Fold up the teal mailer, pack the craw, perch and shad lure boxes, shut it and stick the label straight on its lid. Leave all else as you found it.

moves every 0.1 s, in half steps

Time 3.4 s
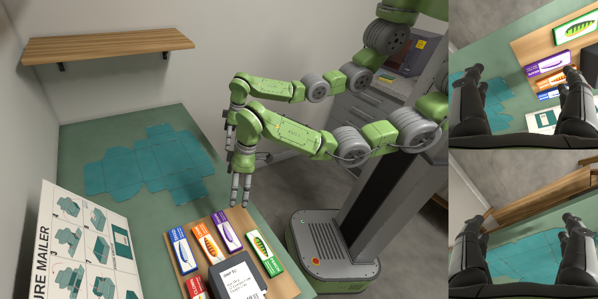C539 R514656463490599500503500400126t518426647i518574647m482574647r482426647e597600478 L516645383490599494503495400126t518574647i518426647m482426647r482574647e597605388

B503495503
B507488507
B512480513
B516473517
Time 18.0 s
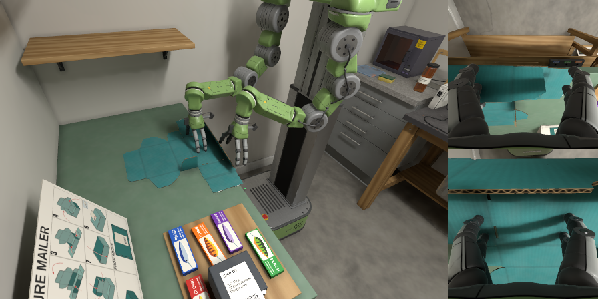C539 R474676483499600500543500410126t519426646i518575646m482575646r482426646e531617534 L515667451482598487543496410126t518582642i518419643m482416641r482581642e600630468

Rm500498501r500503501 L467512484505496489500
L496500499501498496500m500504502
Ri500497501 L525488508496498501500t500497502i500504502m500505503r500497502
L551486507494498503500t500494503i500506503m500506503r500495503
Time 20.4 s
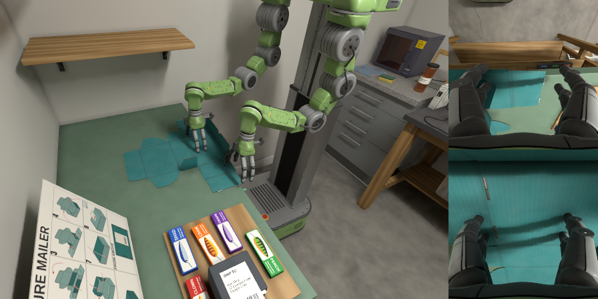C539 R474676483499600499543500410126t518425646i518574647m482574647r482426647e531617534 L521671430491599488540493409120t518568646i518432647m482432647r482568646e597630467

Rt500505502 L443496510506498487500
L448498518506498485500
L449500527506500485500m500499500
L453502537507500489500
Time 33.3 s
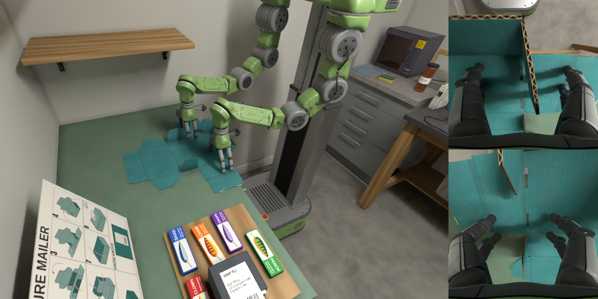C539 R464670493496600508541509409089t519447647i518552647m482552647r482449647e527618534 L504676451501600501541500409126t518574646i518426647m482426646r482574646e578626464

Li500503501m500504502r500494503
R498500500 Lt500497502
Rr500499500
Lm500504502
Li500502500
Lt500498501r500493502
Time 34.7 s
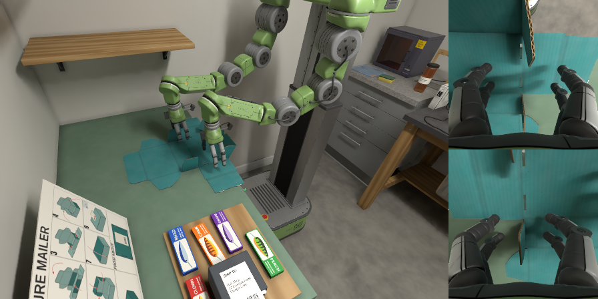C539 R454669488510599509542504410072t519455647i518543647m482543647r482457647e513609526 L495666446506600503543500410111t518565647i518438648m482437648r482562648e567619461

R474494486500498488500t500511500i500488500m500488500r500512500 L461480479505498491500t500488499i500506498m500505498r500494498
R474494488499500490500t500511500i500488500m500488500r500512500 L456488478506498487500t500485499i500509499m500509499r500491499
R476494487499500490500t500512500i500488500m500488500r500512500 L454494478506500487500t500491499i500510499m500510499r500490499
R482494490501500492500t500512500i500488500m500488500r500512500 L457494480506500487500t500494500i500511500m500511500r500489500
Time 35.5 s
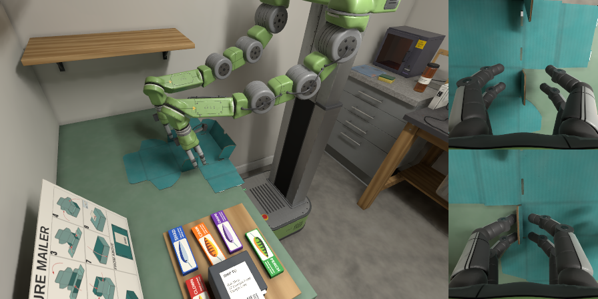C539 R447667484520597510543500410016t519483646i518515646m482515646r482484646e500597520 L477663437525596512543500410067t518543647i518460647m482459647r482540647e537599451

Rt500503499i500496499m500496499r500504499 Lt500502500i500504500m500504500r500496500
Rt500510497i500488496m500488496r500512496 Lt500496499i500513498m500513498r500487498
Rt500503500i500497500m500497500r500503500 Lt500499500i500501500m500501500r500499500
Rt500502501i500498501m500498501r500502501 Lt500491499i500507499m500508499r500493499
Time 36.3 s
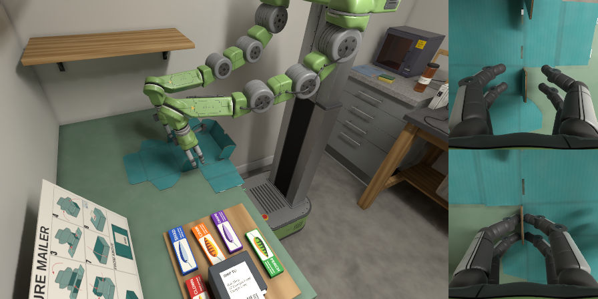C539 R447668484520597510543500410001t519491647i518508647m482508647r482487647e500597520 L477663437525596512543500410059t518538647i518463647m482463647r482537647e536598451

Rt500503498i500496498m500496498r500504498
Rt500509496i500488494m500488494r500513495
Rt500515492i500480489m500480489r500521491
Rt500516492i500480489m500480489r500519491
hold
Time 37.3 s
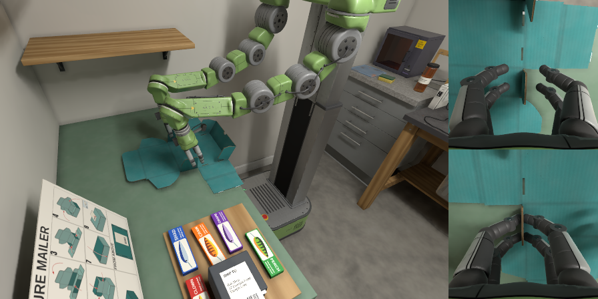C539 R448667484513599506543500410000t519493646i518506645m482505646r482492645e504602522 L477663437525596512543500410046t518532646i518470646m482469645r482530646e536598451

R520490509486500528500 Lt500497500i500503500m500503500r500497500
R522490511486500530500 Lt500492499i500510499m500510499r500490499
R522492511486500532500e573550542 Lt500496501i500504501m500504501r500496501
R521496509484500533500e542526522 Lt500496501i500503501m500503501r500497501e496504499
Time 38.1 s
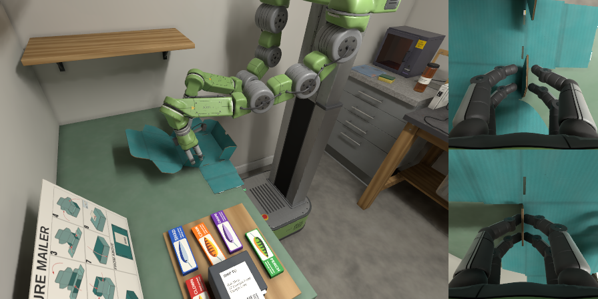C539 R455664488467593484543500410000t519493646i518506645m482505646r482492645e535624541 L477663437525596512543500410022t518520646i518482646m482481645r482518646e536598451

R522504511484500533500 Lt500497501i500502502m500501502r500498502
R519504507488500528500 Lt500495500m500503501
R513504506489500524500 Li500503500m500504500r500497500
R508504503 Lt500496499i500506498m500506498r500493498
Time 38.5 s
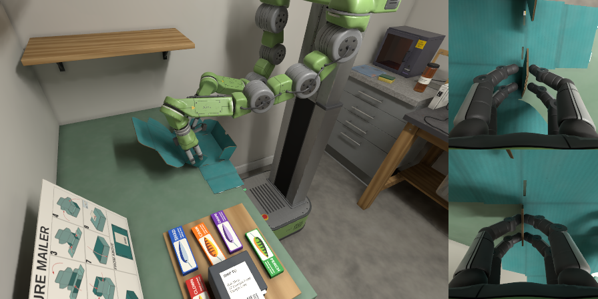C539 R458664489451584476544500410000t519493646i518506645m482505646r482492645e548629550 L477663437525596512543500410015t518516646i518485647m482483647r482515647e536598451

R504504501 Lt500499500i500501500m500502500r500499500
R500504500498500502500 Lr500501500
Lt500498501i500501501m500501501r500498501
Lt500496500i500505500m500504500r500495500
Lt500495500i500506500m500505500
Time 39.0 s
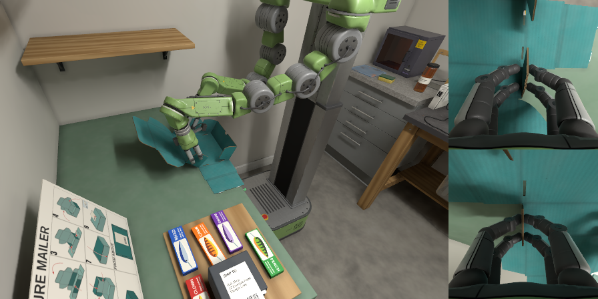C539 R458664489450583476544500410000t519493646i518506645m482505646r482492645e549630550 L477663437525596512543500410009t518513647i518488647m482486647r482512647e536598451

Ri500481491r500518490 Lt500494500i500506500m500505500r500494500
Lt500495500i500506500m500505500r500495500
Lt500495500m500505500r500495500
Lt500497498i500505497m500504498r500496498
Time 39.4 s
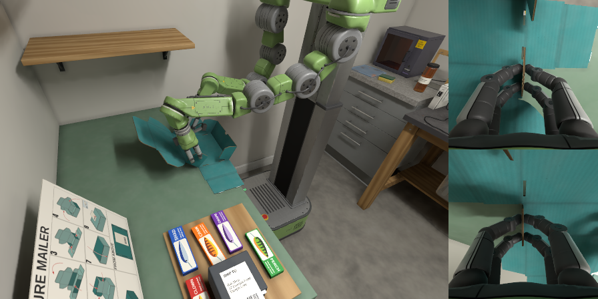C539 R458664489450583476544500410000t519493646i518506645m482505646r482492645e549630550 L477663437525596512543500410000t518508648i518492648m482491647r482507648e536598451

Lt500491495i500514493m500512494r500487493
Lt500485492i500522488m500520489r500479488
Lt500484492i500523487m500522488r500478487
Li500523487
Lr500479488
Rt500510496i500485494m500485492r500514493
Rt500503499i500495498m500495498r500505498
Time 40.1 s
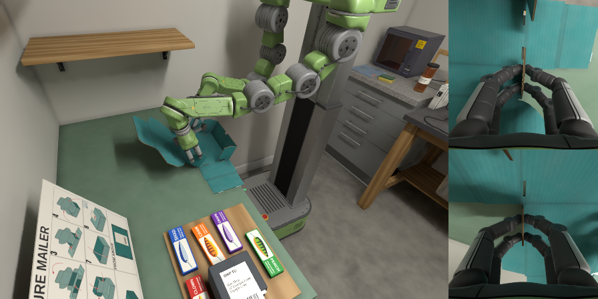C539 R458664489450583476544500410000t519493646i518506645m482506646r482492645e549630550 L477663437525596512543500410000t518507646i518494646m482492646r482506646e536598451

Rt500499500i500501500m500501500r500499500
Rt500499500i500501500m500501500r500499500
Rt500498500i500501500m500501500r500498500
R502502502t500498500i500502500m500502500r500498500
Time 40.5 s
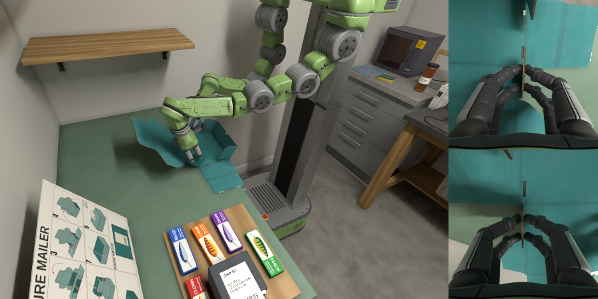C539 R458664489450583476544500410002t519490646i518508646m482508646r482489646e549630551 L477663437525596512543500410000t518507646i518494646m482492646r482506646e536598451

Rt500494500i500506500m500508500r500494500
Rt500489500i500512501m500514500r500488501
Rt500487500i500514501m500515500r500487501
hold
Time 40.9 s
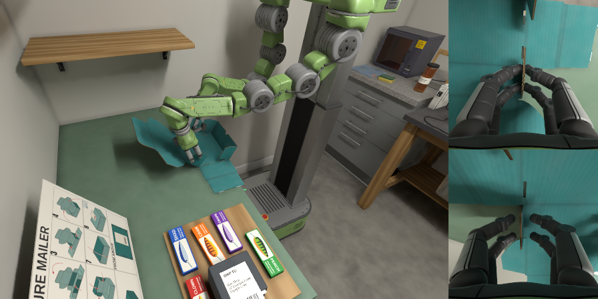C539 R458665489450583475544500410027t519478646i518521646m482521646r482477646e549630551 L477663437525596512543500410000t518507646i518494646m482492646r482506646e536598451

Ri500506500r500496500
hold
hold
R507498503501500496500 L507500503497500508500
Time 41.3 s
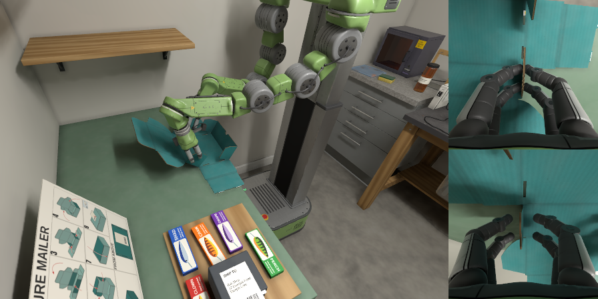C539 R458665489450583476544500410033t519475646i518524646m482525646r482475646e549630551 L477663437524596512543500410000t518507646i518494646m482492646r482506646e536598451

R513498504505500491500 L513500506492500515500
R517500508506500487500 L520500509487500524500
R520500509508500483500 L524500511486500530500
R522500511511500480500 L526500510484500533500
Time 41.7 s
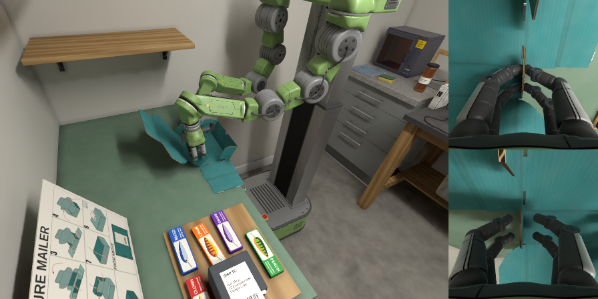C539 R462665491460589480544500410033t519475646i518525646m482525646r482475646e547629549 L480663439507600503543500410000t518507646i518494646m482492646r482506646e548609455

R524502511513500476500 L526502510484500533500
R526504512512500474500 L524504511484500533500
R526502512512500474500 L524508511484500533500
R528502512512500474500 L524510511484500533500
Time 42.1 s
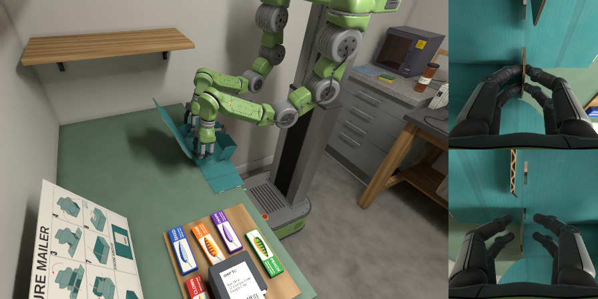C539 R468666494477597489544500410033t519475646i518525646m482525646r482475646e543626546 L484663441483598492543500410000t518507646i518494646m482492646r482506646e565621461

R526502510511500476500 L524512511484500533500
R521502509509500480500 L522514511484500533500
R517502508510500482500 L520514509484500533500
R513502506508500485500 L517512508486502526500
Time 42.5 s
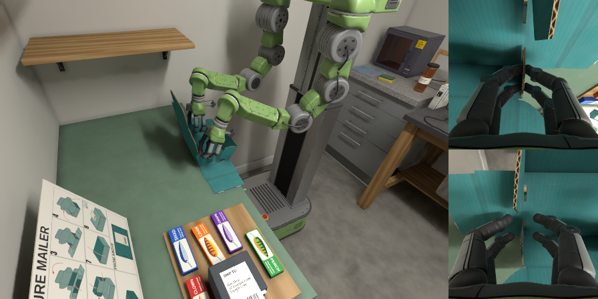C539 R473667496492600496544500410033t519475646i518525646m482525646r482475646e539623543 L488665443461590481543500410000t518507646i518494646m482492646r482506646e583629466

R511500505505500489500 L513510504489502520500
L507508503
R502500502 L502506502499500504500
hold
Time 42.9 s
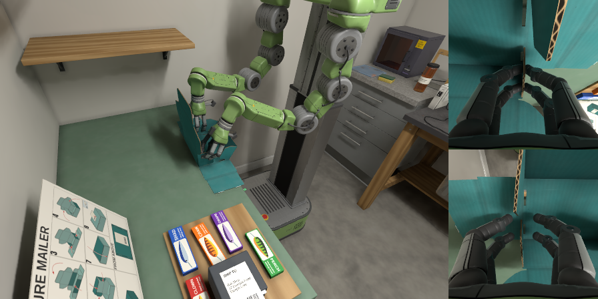C539 R474667496495600497543500410033t519475646i518525646m482525646r482475646e538622543 L489665443455587479543500410000t518507646i518494646m482492646r482506646e590631467

hold
R504500501500502500500t500502500i500498500m500498500r500502500
R510500501502504500500t500507500i500495500m500493500r500507500
R512498500502504500500t500509500r500506500
R510498501500504500500t500504500i500495500
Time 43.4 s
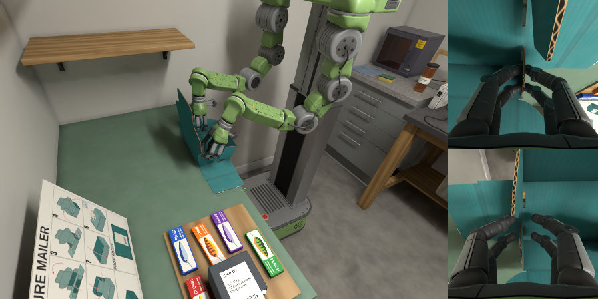C539 R476667497495600498541500409023t519482646i518521646m482520646r482480646e539622543 L489665443455587479543500410000t518507646i518494646m482492646r482506646e590631467

R508500501t500503500i500495500m500495500r500505500
Ri500495500
Rt500503499i500496499m500496499r500504499
Rt500501500i500498500m500498500r500501500
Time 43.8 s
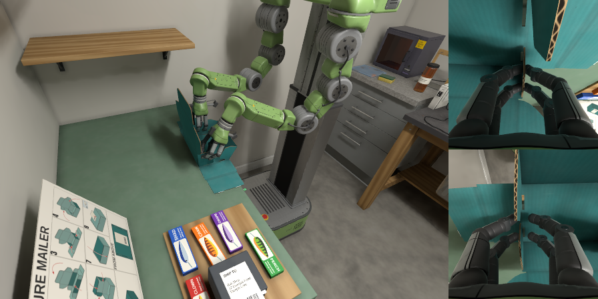C539 R476667497495600498540500409015t519484646i518516646m482515646r482485646e539622543 L489665443455587479543500410000t518507646i518494646m482492646r482506646e590631467

Rt500504500i500496500m500496500r500504500
Rt500503501
Rt500504500i500496500m500496500r500504500
Rt500505500i500496500m500496500r500505500
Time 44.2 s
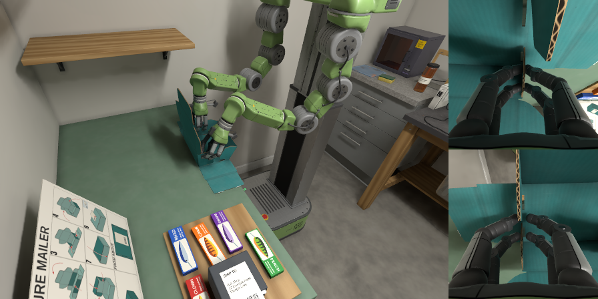C539 R476667497495600498540500409008t519488647i518512646m482511646r482488646e539622543 L489665443455587479543500410000t518507646i518494646m482492646r482506646e590631467

Rt500505500i500496500m500496500
Rt500505500i500496500m500496500r500505500
Rt500505500i500495500m500495500r500505500
Rt500502499i500497499m500497499r500503499
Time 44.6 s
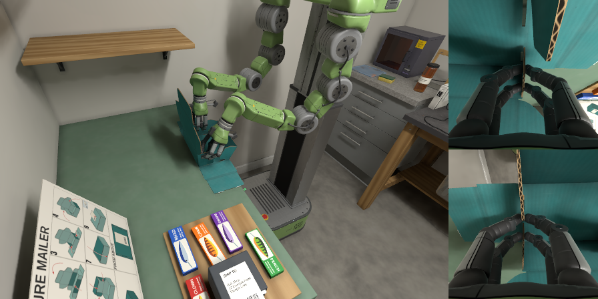C539 R476667497495600498540500409000t519493647i518509647m482508647r482492647e539622543 L489665443455587479543500410000t518507646i518494646m482492646r482506646e590631467

Rt500505497i500492496m500492496r500508496
Rt500508496i500488494m500489494r500512494
hold
R500500500r500511495
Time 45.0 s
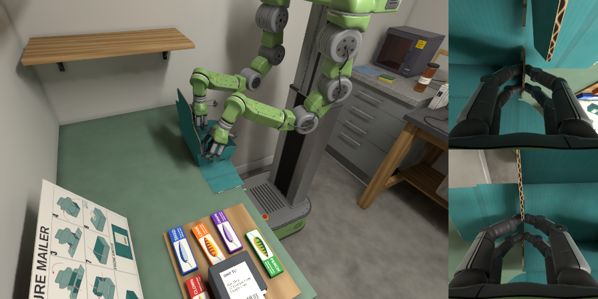C539 R476667497495600498540500409000t519493646i518508646m482507646r482492646e539622543 L489665443455587479543500410000t518507646i518494646m482492646r482506646e590631467

R495508495500500498500
R490518489502500498500
R490526487503500495500
R492530489
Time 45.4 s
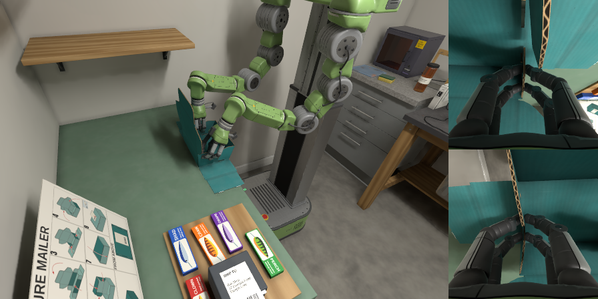C539 R475670494497600499540500409000t519493646i518508646m482507646r482493646e537622541 L489666443455587479543500410000t518507646i518494646m482493646r482506646e590631467

R495532491501500496500 L500502500
R501534492501500494500
R508536497
R514536500
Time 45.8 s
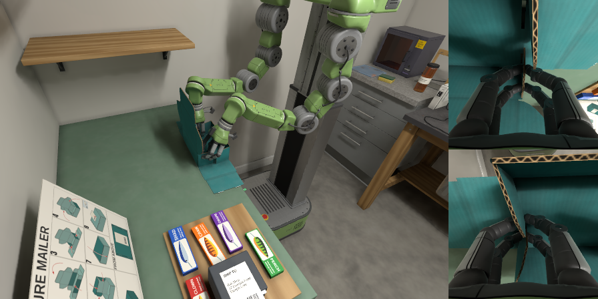C539 R474675492499600499540500408000t518493646i518508646m482507645r482492646e535622540 L489666443455586478543500410000t518507646i518494646m482493646r482506646e591632467

R514528502
R513520504
hold
hold
R511520505502498498500t500510494i500484492m500485493r500516492 L504500501500498500500i500521488m500520489r500480489
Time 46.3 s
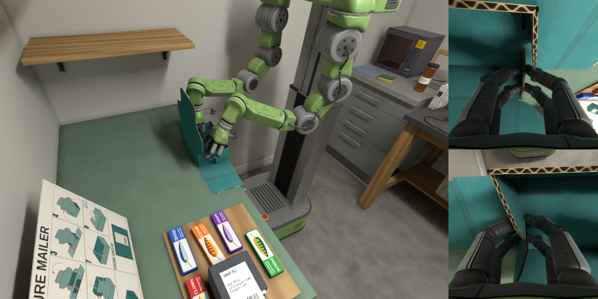C539 R474675492499600499541500409000t518494646i518508646m482507645r482492646e535623540 L489666443454586478543500410000t518507646i518494646m482493646r482506646e591632467

R513520504502494498500t500512494i500482491m500483492r500519491 L508500503500496500500
R511518505502494498500i500482491 L511500505500494498500t500486492i500520489m500519490r500481490
R511518505502494498500m500483492r500519491 L510498503500494498500t500489494i500516492m500514493r500486493
Lt500496498i500505498m500505498r500495498
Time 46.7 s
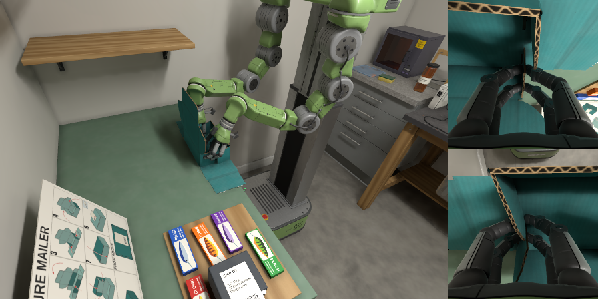C539 R475675492499600500544500410000t518494646i518507646m482506645r482492646e536623540 L491666443455586476547500412000t518507646i518494647m482492646r482506646e592632468

L502500502t500501500i500499500m500499500r500501500
Lt500501500i500499500r500501500
Lt500501500i500499500m500499500r500501500
Lt500502500i500498500m500498500r500502500
Lt500505500i500493499m500494500r500506500
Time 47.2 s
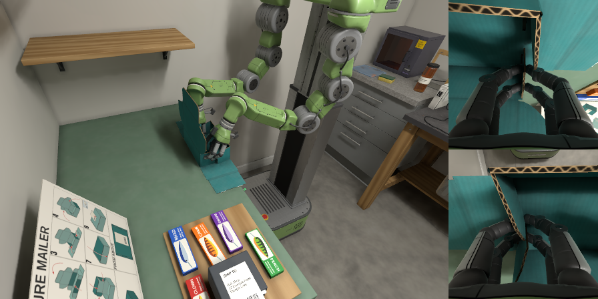C539 R475675492499600500544500410000t518494645i518507646m482506645r482492646e535623540 L491666443456586476547500412003t518510647i518491647m482490646r482508646e592632468

Lt500511500i500488499m500488500r500512500
Lt500513500i500486500m500486501r500515500
Lm500490501
hold
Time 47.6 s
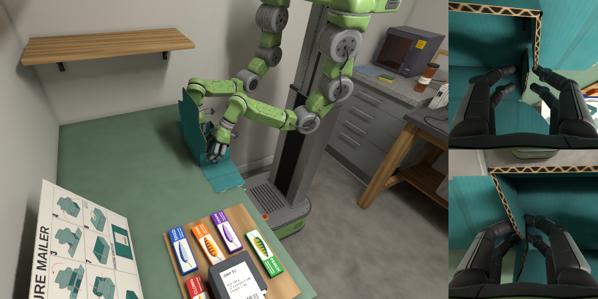C539 R475675492499600500544500410000t518494645i518507646m482506645r482492646e535623540 L491666443456586476547500412030t518523647i518478647m482477647r482522646e592632468

Lt500502500
L502496502502500500500t500502500i500497500m500498500r500503500
R511516507497500507500 L508484503503500495500t500508500i500492500m500493500r500508500
R511514507492500513500 L519472505505502489500t500512500i500487500m500487500r500513500
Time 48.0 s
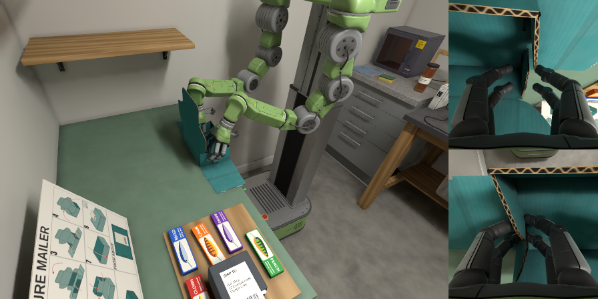C539 R475675492497600499544500410000t518494645i518507646m482506645r482492646e537624541 L491665444457587477547500412038t518527647i518473647m482473647r482527646e592631467

R513514506490498518500e525512519 L530458510508504485500t500511500e481494497
R513514506492498517500e538514529 L542450508511502480500t500500499i500499500m500499500r500501500
Re527516520 L562452495514494482500t500502500i500497500m500497500r500503500
L583462484514484486500t500503500i500497500m500497500r500503500e524488499
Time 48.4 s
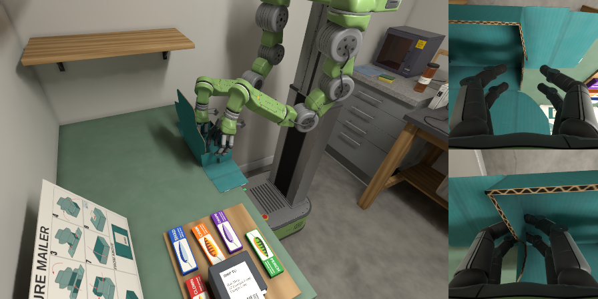C539 R475675492487599493544500410000t518494645i518508645m482506645r482492646e543626545 L501655445468593484547501412054t518535646i518465647m482465647r482535646e591628467

L596478476513474492500t500510500i500490500m500490500r500509500
L599494474514468496500t500513500i500486500m500487500r500513500
L592504479512464498500t500516500i500483500m500483500r500517500
L581510484510466499500t500517500i500483500m500482500r500518500
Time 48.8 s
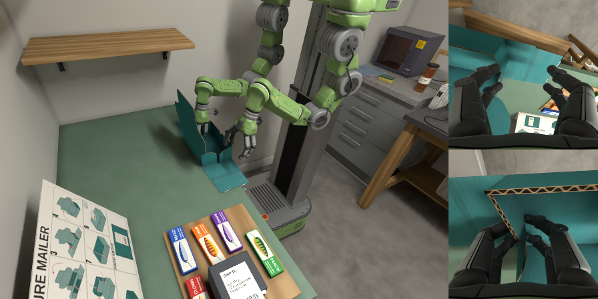C539 R475675492487599494544500410000t518494645i518508645m482506645r482492646e542626545 L522653440473596487565508425084t518550647i518451647m482451647r482549647e604627469

L563512489508472499500t500518500i500482500m500482500r500518500
L545508492506480501500t500517500i500482499m500483499r500518500
L524504497502488500500i500487499m500487499r500513500
Lt500506500
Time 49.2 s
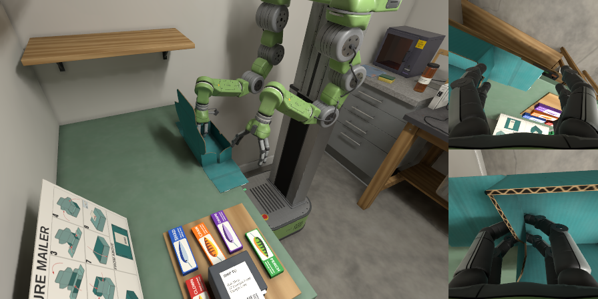C539 R475675492487599494544500410000t518494645i518508645m482506645r482492646e542626545 L532654438475596488576512436126t518572647i518428647m482429647r482572647e612627473

hold
L500500500
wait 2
L500500500
hold
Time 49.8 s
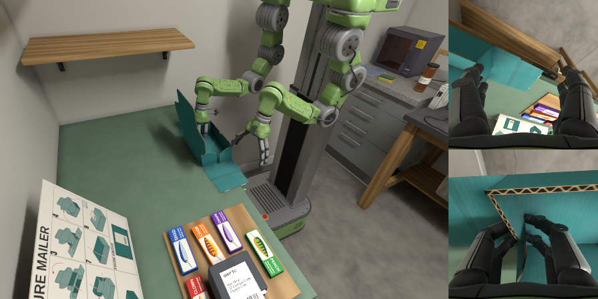C539 R475675492487599494544500410000t518494645i518508645m482506645r482492646e542626545 L532655438475596487576511436126t518574647i518426646m482426646r482574647e612627473

L500500500
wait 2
Lt500501499i500498500m500498500r500502499
Lt500509495i500491496m500491496r500509495
Lt500518488i500481489m500482489r500519489
Lt500522484i500477485m500477485r500524485
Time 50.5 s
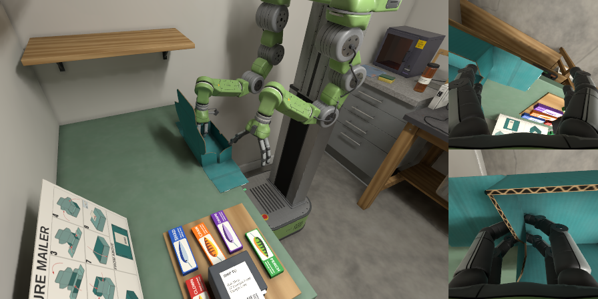C539 R475675492487599494544500410000t518494645i518508645m482506645r482492646e542626545 L532655438475596487576511436126t518588638i518413640m482413640r482587640e612627473

Lt500518485i500480486m500481486r500520486
Lt500509491r500511491
Li500495496m500495496
Lt500501499
hold
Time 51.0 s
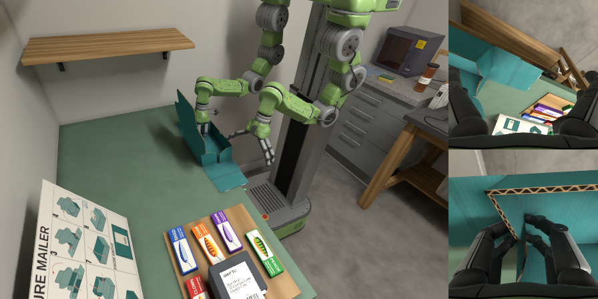C539 R475675492487599494544500410000t518494645i518508645m482506645r482492646e542626545 L532655438475596487576511436126t518600628i518398629m482398629r482601629e612627473

L510506503502498500500t500501500i500501500m500501500r500501500
L529518502504492499500r500501500
L533520501504490499500r500499500
Re509504507 L518510501m500498499e511510507
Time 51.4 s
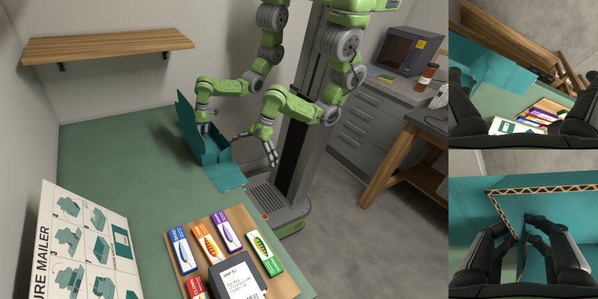C539 R475675492487599494544500410000t518494645i518508645m482506645r482492646e542626545 L536658438476596488579512440126t518601627i518400630m482401631r482602629e616626475

Re509502507 Le498518498
L512508498502498500500t500500499i500497498m500497498r500502498
L542530494508488497500m500499499r500503498
L565552489516480496500i500498499
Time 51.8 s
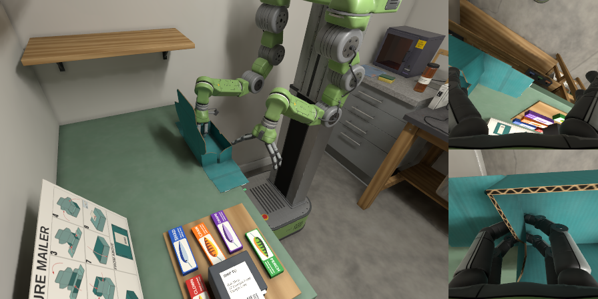C539 R475675492487599494544500410000t518494645i518508645m482506645r482492646e542626545 L541661438478597490582513444126t518600627i518398628m482398629r482600630e618628478

L567564476521480495500
L562572467523480495500
L554582468523482495500
L541592474520486495500
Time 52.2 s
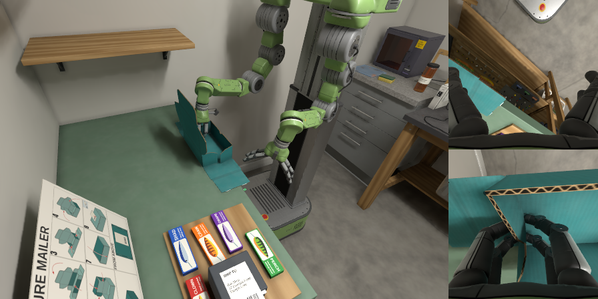C539 R476675492487599493544500410000t518494645i518508645m482506645r482492646e542626545 L555677432481598505590519460126t518600628i518397629m482398629r482602629e616629486

L522596485512490498500
L501588492504492501500
L477562491499494504500
L462528487497494507500
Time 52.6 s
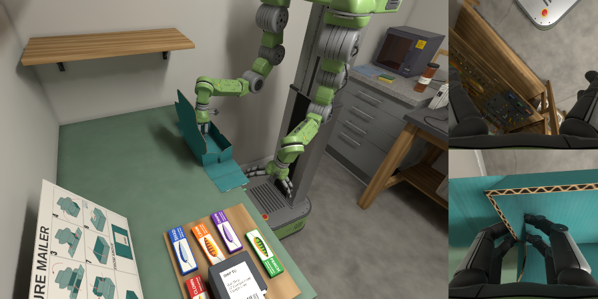C539 R476675492487599494544500410000t518494645i518508645m482506645r482492646e542626545 L555695429480597510592522467126t518600628i518397629m482398629r482602629e613632485

L460494488495494509500
L466468491495496511500
L479448495495500509500
L486438500493508507500
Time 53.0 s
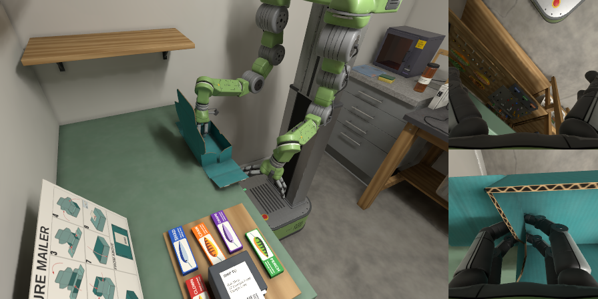C539 R476675492487599494544500410000t518494645i518508645m482506645r482492646e542626545 L548690427473596506591527468126t518600628i518397629m482399629r482602629e613632483

L478430501488524504500
L466430505488538498500t500497503i500505503m500503502r500495503
L455432508486552490500t500496503i500504503r500496503
R509520505500500500500 L447440510485560482500t500493505i500508506m500507505r500492506
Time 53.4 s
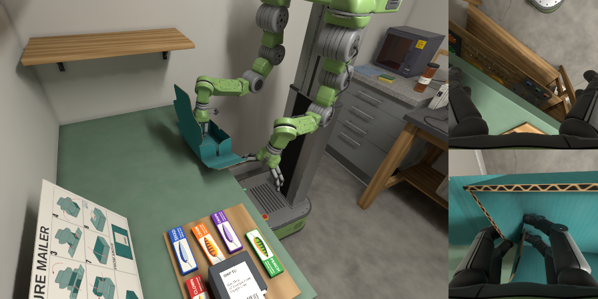C539 R475674492486599493544500410000t518493646i518506644m482505645r482491647e542626545 L542675428476597504580522443126t518597630i518401631m482403633r482599631e610631477

L438448507485564480500t500490507i500513509m500512508r500487509
L432458502487566482500t500493505i500511507m500509506r500490507
R507522503 L429470496490570487500t500489507i500516508m500514506r500484508
L432480491493568491500t500488508i500515506m500513505r500485506
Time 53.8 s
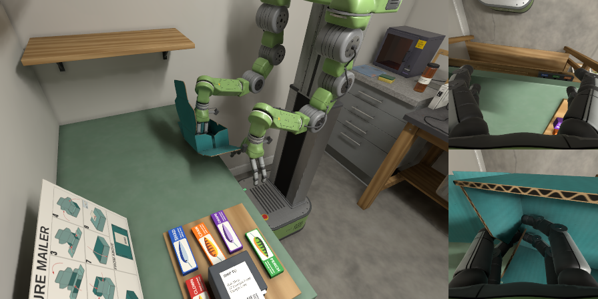C539 R475674492486599493544500410000t518491647i518503642m482505645r482490647e543626545 L528667428490599502544506410126t518587637i518415640m482417641r482585640e596629465

L442484490495556493500t500487508i500517506m500516505r500483506
L451488495497540492500t500490505i500511504r500489504
R509520505 L462490501497520494500t500499502i500498501m500496500r500502501
L470492504497506494500t500506498i500500501m500498500r500500501
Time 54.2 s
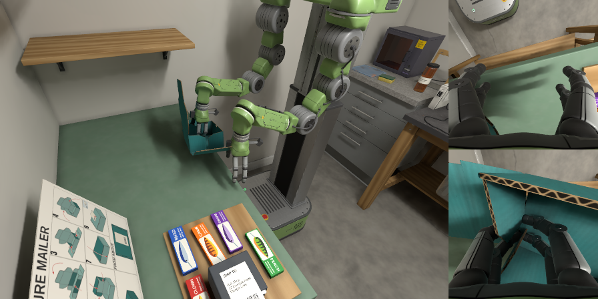C539 R475674492485599493544500410000t518492647i518504643m482505645r482490647e543626545 L518664426495600502515503401126t518574645i518428646m482430646r482572646e585627460

L475492506497498494500t500501501m500499501
L477492507499492494500t500493502i500507501m500507501r500493501
L477494509499488496500t500489503i500506501r500493501
L478496513497484496500t500488501i500509500m500507499r500491500
